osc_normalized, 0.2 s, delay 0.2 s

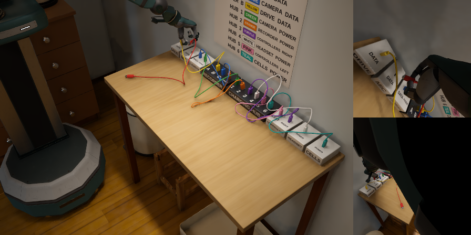R 395 708 88, 40 2 -92, -6 100 0, 2, tips 19 34 106, 18 56 109, 6 45 62. Base. Camera 1484 -60 897, -62 38 -68, 56 83 -5

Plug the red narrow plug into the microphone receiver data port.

[0.004, 0.002, -0.013, 0.000, 0.000, 0.000, 1.00, -0.005, -0.037, 0.025, -0.009, 0.031, 0.024, 0.000, 0.000, 0.000, 0.000, 0.000, 0.000]
